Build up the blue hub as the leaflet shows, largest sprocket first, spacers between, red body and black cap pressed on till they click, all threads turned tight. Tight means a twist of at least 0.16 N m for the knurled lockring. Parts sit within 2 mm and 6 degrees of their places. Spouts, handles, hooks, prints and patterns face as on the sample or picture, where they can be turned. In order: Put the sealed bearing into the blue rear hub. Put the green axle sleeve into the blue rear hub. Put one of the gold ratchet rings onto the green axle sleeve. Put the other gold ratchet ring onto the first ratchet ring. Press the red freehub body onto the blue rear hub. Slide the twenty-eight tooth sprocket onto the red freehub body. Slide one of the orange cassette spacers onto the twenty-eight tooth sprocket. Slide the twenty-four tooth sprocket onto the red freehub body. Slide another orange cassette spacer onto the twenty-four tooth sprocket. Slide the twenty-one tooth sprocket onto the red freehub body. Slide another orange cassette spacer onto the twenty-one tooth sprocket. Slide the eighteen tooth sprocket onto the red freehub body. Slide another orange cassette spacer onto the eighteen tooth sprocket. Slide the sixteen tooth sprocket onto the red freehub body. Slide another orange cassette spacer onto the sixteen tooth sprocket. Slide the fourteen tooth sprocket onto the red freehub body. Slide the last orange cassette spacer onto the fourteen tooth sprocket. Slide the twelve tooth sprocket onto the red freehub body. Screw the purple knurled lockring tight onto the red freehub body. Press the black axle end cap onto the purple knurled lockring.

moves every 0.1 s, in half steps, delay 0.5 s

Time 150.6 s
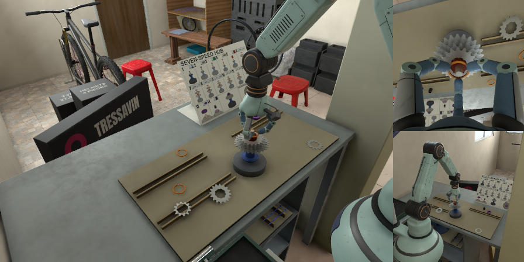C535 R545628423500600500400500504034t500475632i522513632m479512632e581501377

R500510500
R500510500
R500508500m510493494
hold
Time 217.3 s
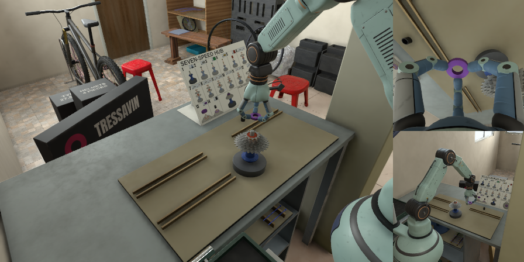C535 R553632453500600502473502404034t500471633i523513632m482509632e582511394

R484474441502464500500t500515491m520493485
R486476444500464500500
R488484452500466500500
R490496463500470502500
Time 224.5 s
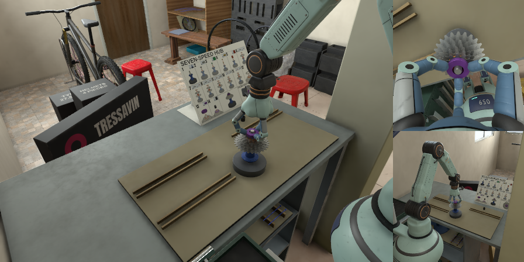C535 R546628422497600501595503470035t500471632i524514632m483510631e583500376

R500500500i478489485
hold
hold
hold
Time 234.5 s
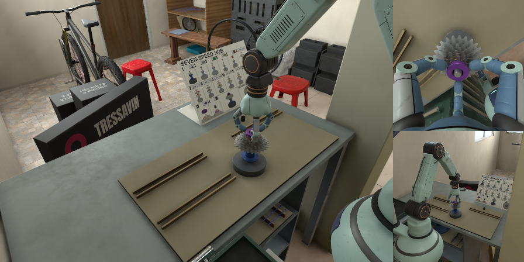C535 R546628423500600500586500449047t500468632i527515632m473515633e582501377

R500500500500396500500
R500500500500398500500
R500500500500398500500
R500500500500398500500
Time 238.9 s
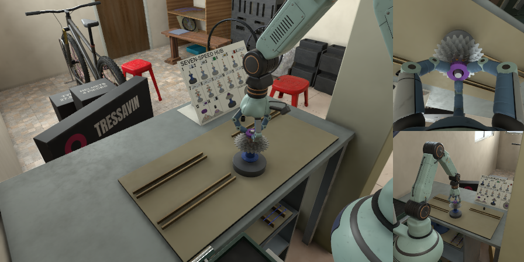C535 R545628423500600500410500456035t500475632i522513631m478513631e581501377

R502510498500604502500
R502510500500600502500
R502510500498582500500
R502508498498564500500
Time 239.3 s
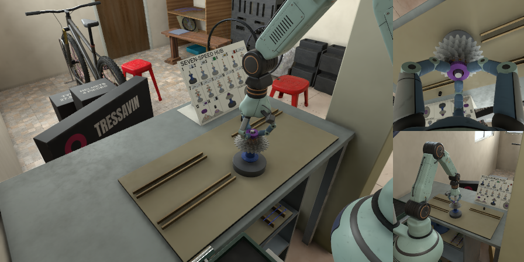C535 R545628423500600500406500533035t500475632i522513631m478513631e581501377

R502510498500556500500
R502510498500554500500
R502508498500556500500
R502508500500556500500
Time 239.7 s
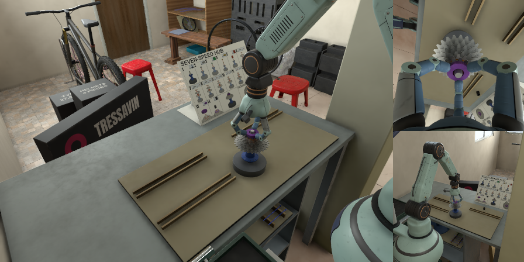C535 R545628423500600501455499589035t500475632i522513631m478513631e581501377

R500510498500556500500
R500510498500554500500
R502508500500554500500
R502510500500556500500
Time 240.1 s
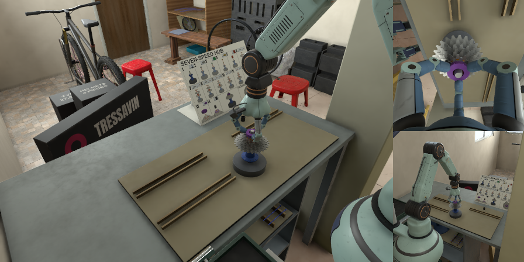C535 R545628423500600500498500600035t500475632i522513631m478513631e581501377

R500510500500556500500
R500508500500554500500i480489488m518486487
R502508500500554500500
R502510498500556500500
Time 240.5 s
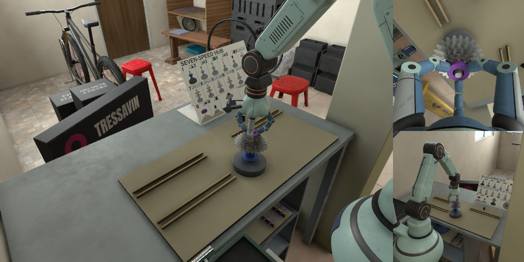C535 R545628423500600500538499592035t500475632i522513631m478513631e581501377

R500508498500556500500
R500508498500556500500
R500510498500554500500
R500510498500554500500
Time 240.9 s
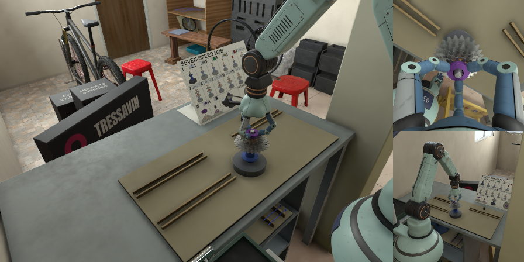C535 R545628423500600500572500570035t500475632i522513631m478513631e581501377

R500508498498556500500
R500508498498556500500
R500510500500554498500
R500510498500554498500
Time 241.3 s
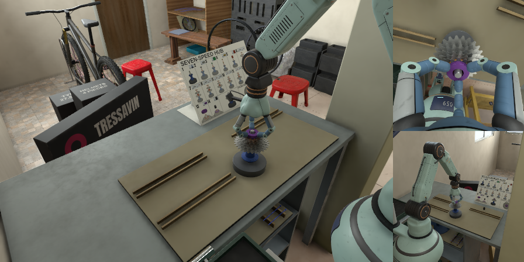C535 R545628423500600500592500539035t500474632i522513631m478513631e581501377

R500510498500556500500
R500510500500556500500
R500508500498554500500
R500508500498548500500
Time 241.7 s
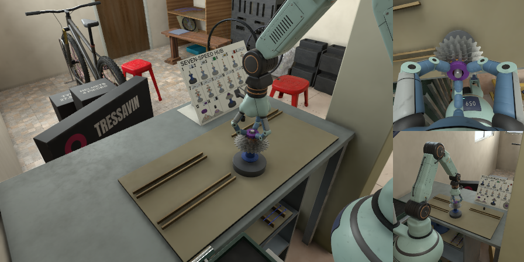C535 R545628423500600499600500494035t500474632i522513631m478513631e581501378

R500510500500528498500
R500510500500508498500
hold
hold
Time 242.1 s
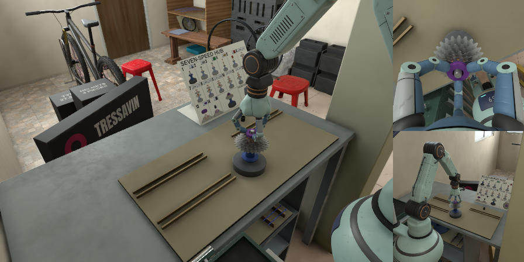C535 R545628423500600500591500459035t500474632i521513631m478513631e581501377

R500500500
Rt500512494i486491492m515490491
R500502500t500504498i495497498m506496497
Rt500499500i501500500m500501500
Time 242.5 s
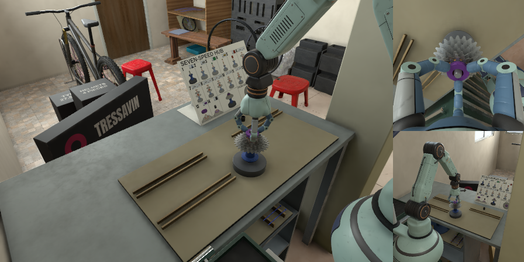C535 R545628423500600500577500436035t500474632i521513631m478513631e581501377

Rt500497500i503502500m498502500
Rt500495500i504502500m496502500
Rm497502500
Rm498501500
Rm499501500
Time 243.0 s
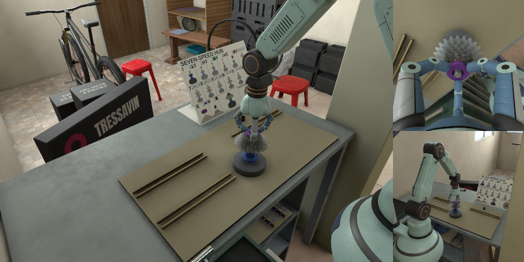C535 R546628423500600500577500436035t500474632i521513632m477512632e581501377

Ri501501500
R500500498i501500500
R500498498500494500500
R500498498500454500500
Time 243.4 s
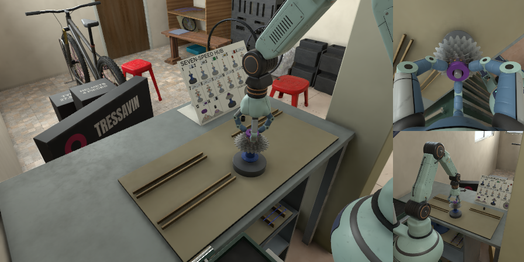C535 R546629423500600500577500436045t500469632i525515632m474515632e581501377

R500500500500412500500i501500501
R500502500500394500500m500500501
R500500500500390500500
R500500500500390500500
R500500500500390500500
R500500500502390500500
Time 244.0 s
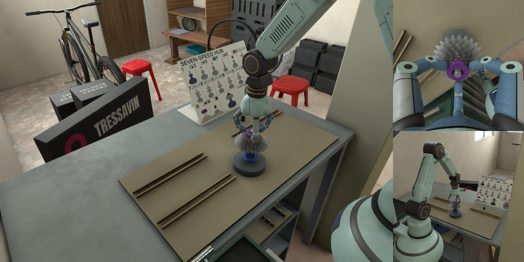C535 R546628423500600500585500448046t500469632i526515632m473515632e581501377

R500500500502390500500
R500500500500388500500
R500502500500390500500
R500502500500390500500
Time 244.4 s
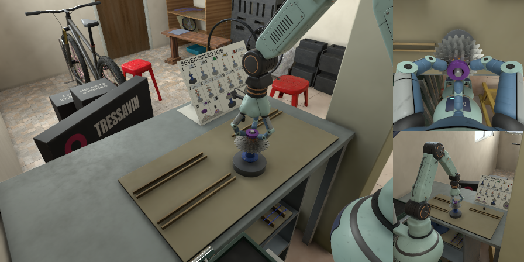C535 R546628423501600500597500526046t500469632i527515633m473515633e581501377

R500500500500390500500
R500500500500392500500
R500500500502390500500t500504501i495498500m505497500
R500500500502388500500
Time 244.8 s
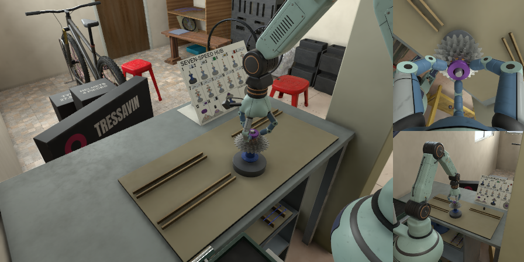C535 R545628423500600500546499589046t500469632i527515633m473515633e581501377

R500500500500396498500t500503500i495497499m505497499
R500500500500436498500t500506500i500499500m500500499
R500500498500478500500
R500500498500496500500t500501500
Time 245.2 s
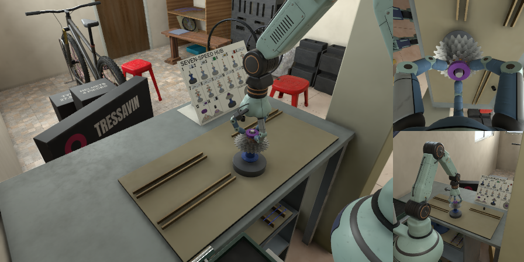C535 R545628423500600500476500597046t500469632i527515633m473515633e582501377

R500500500t500504497i491494495m511495495
Rt500510493i483489489m519490489
Rt500515491i478486484m523488485
R500500498500504500500t500513492i481488487m519490487
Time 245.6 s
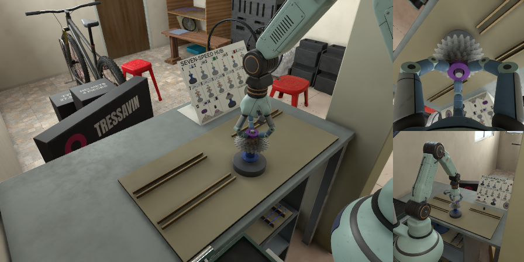C535 R545628423500600500414500551038t500474633i524514633m476513633e582501377

R500502498500524500500t500509494i485491491m515492491
R500506498500544500500t500511493i483490489m517490489
R500510498500554500500t500512492i481489487m518489488
R500510498500556500500t500514492i479488486m520488487
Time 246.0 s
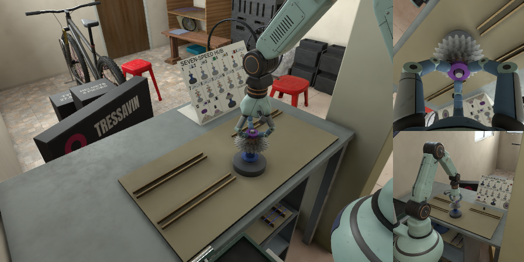C535 R545628423500600500413500549035t500476632i522514632m478512632e581501377

R500510498500556500500
R500508498498556500500
R498508498498556500500
R498510498500556500500
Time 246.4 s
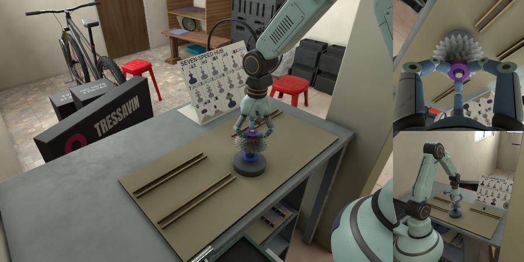C535 R545629423500600500422500563035t500475632i523513632m478512632e581501377

R498510498500556502500
R498508498500556502500
R498508500500556500500
R498508500498556500500
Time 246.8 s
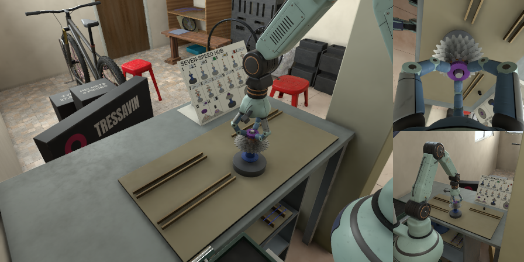C535 R545629423500600501450499587035t500475631i523513632m478512631e581501377

R498510500498556500500
R496510499500556500500
R496508499500556500500
R496508499500556502500
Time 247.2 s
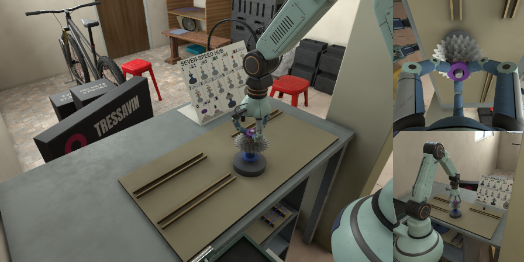C535 R545629423499600501489499599035t500475631i523513632m478512631e581501377

R496508501500556502500
R498508502500556500500
R496510501500556500500
R496510501500556500500
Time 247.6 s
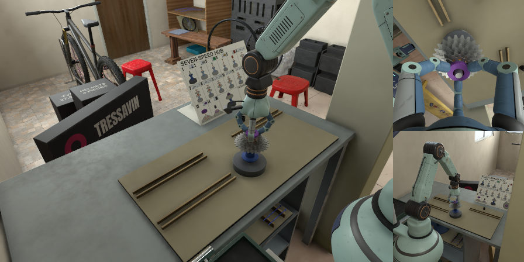C535 R545629423500600501535499594035t500475632i522513632m478512631e581501377

R498508502500556500500
R498508502500556500500
R497508503500556502500
R497508503500556502500
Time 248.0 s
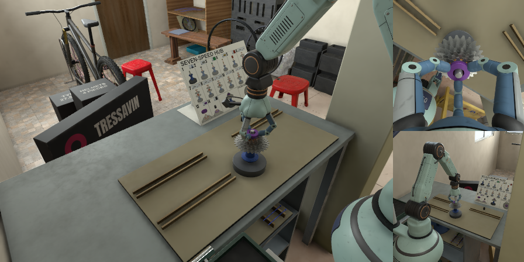C535 R545629423500600500566500575035t500475632i522513632m478512631e581501377

R497510503500556500500
R497508503500554500500
R497508503500554500500
R497510503500556500500
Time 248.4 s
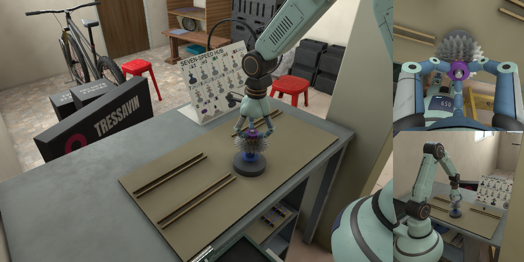C535 R545629423501600500593499537035t500475632i523513632m478512631e581501377

R497508503500556500500
R499508504500558500500
R499508504500556502500
R499508504500552502500
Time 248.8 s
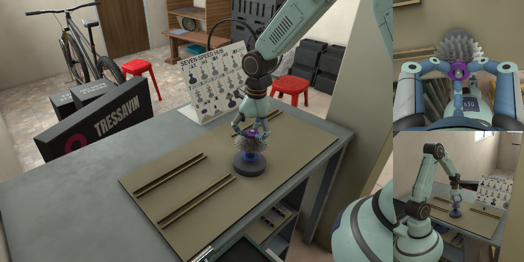C535 R545629423500600500600500497035t500475632i522513632m478512631e581501377

R499508504500534500500
hold
hold
hold
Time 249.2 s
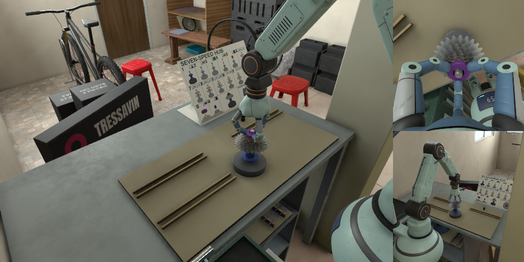C535 R545629423501600500590499457035t500475632i522513632m478512631e581501378

R500502502
R499502504t500511494i483492491m515490492
Rt500504498i494497498m506497498
Rt500499500i501500500m500501500
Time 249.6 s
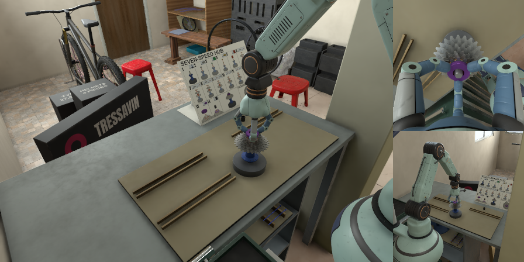C535 R545629423500600500577500436035t500475632i522513632m478512631e581501378

Rt500497500i503501500m498502500
Rt500495500i504502500m497502500
hold
Rm498501500
Ri501500500
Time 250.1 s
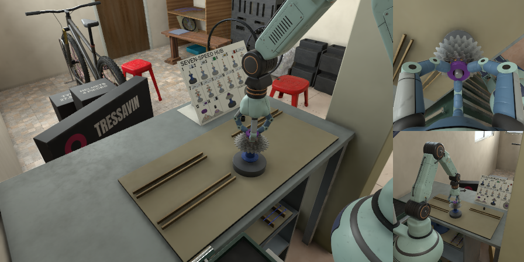C535 R545629423500600500577500436035t500475632i522514632m477512632e581501378

hold
R502498500t500499500
R502496500500492500500
R502498498500454500500
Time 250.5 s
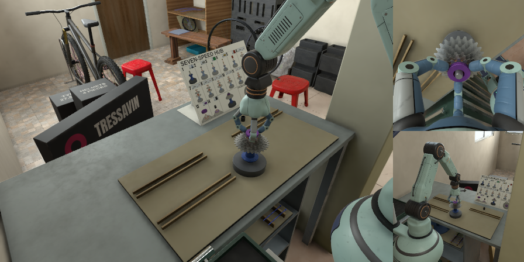C535 R545629423500600500577500436043t500471632i526516632m474514632e581502378

R502500498500414500500t500499501m500501501
R500500500500394500500
R500500500500390500500i501500500
R500500500500390500500
R500500500500390500500
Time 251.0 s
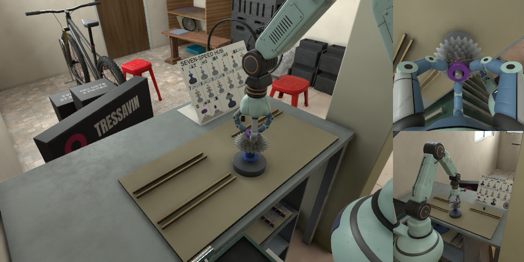C535 R545628424500600500581500441046t500469632i526516632m473515632e581501378

R500500500500388500500
R500500500500388500500
R500500500500390500500
R500500500500390500500
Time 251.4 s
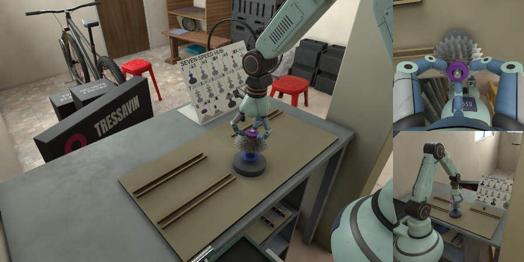C535 R545629423500600500599500515047t500468633i527516632m473516633e581501378

R500500500500390500500
R500500500500390500500
R500500500500388500500
R500500500500390500500t500504500i496498501m505497500
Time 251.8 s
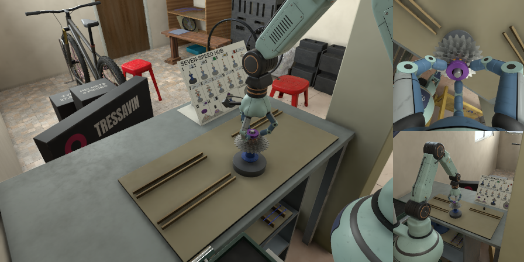C535 R545628423500600500555500583047t500468633i527516632m473516633e581501378

R500500500500390500500
R500500500502398500500i496498500m505497500
R500500500500436500500t500506500i495497500m505497500
R500500500500478500500i500499500m505497500
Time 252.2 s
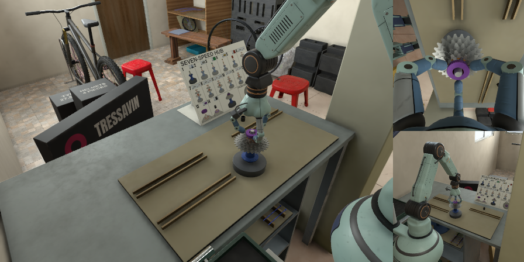C535 R545628423500600500486500599047t500468633i527516632m473516633e581501378

R500502500500496500500t500502499i497496498m504498498
Rt500508495i488492492m511493492
Rt500511493i483489489m515491489
Ri485490490
